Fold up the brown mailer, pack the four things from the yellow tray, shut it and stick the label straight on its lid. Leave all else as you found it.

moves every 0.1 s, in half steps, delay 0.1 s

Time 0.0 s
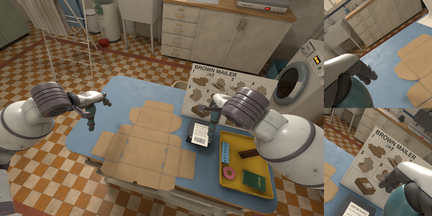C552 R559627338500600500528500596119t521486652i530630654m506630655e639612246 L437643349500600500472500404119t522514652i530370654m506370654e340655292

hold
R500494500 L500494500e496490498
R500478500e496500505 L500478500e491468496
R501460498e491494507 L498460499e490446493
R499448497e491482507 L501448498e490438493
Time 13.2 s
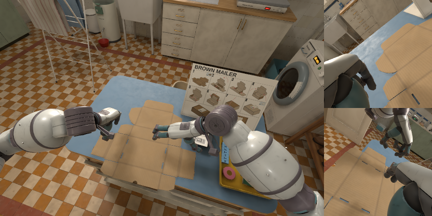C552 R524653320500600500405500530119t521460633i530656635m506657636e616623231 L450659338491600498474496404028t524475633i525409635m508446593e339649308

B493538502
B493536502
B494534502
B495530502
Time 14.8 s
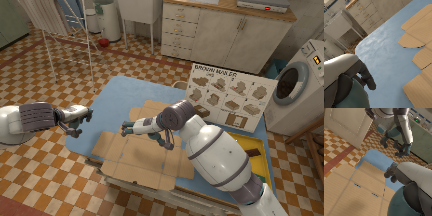C552 R490653324500600500404500529119t521460633i530656635m506657636e586623236 L415659341491600498475496403028t524475633i525409635m508446593e308649309

R492586494 L501540498497500501500
R490590493
R490586493
R493572497e496522489 L500500500
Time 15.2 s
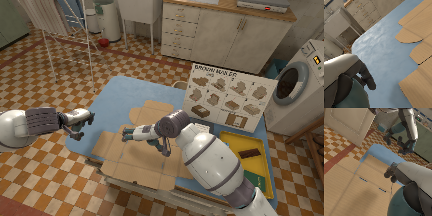C552 R488668323500600500404500529119t521460633i530656635m506657636e585630234 L415665341491600496475494403028t524475633i525408635m508446593e306651306

R496542498
R499516497
hold
R500500500
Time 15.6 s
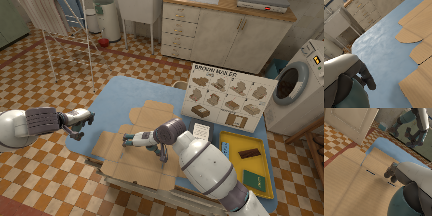C552 R487678322500600500404500529119t521460633i530656635m506657636e584633232 L415665341491600497475494403028t524475633i525408635m508446593e306651306

hold
R499504502
R499510502
R499512502
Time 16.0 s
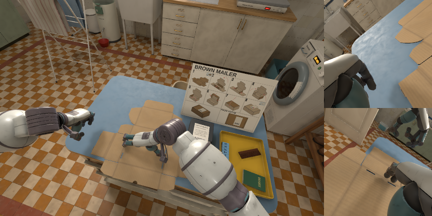C552 R487678323500600500404500529119t521460633i530656635m506657636e584633232 L415665341491600497475494403028t524475633i525408635m508446593e306651306

R500512500
R500512500
R500512500
R499512502
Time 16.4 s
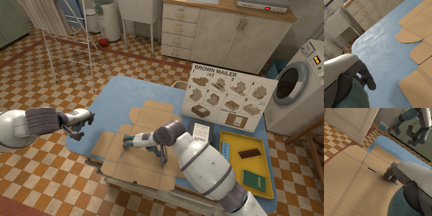C552 R487681323500600500404500529119t521460633i530656635m506657636e583634232 L415665341491600497475494403028t524475633i525408635m508446593e306651306

R500500500
Rm500499500
hold
hold
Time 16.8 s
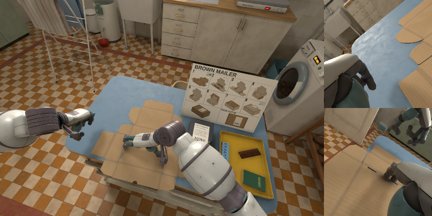C552 R487681323500600501404499529119t521460633i530656635m506657636e583634232 L415665341491600497475494403028t524475633i525408635m508446593e306651306

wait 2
R500504500
R499508502 L503500499
R495508507
R489506515m499501501
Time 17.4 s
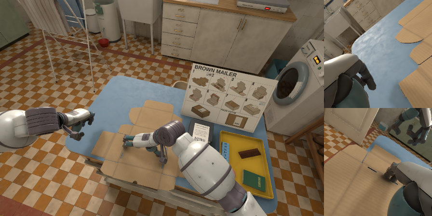C552 R487681323500600500404500529119t521460633i530656635m506656635e583635232 L415665341491600497475494403028t524475633i525408635m508446593e307651306

R472504519
R458504517
R447504516
R445504517
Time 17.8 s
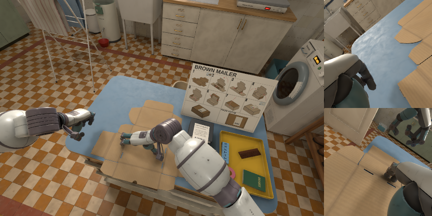C552 R482681326499600501404499529119t521460633i530656635m506657635e581637237 L416665341491600497475494403028t524475633i525408635m509446593e307651306

R441504520m500499501
R440504522
R441504527499502497500e467512556
R443504530m500499501
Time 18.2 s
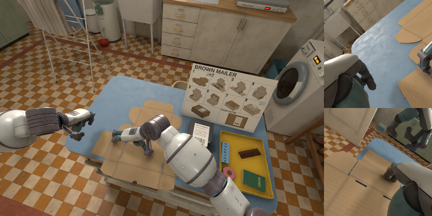C552 R472681329499600500404499529119t521460633i530656635m506657635e575641246 L416665340491600497475494403028t524475633i525408635m508446593e307651306

R446504533
R450506535
R457506540
R462504542
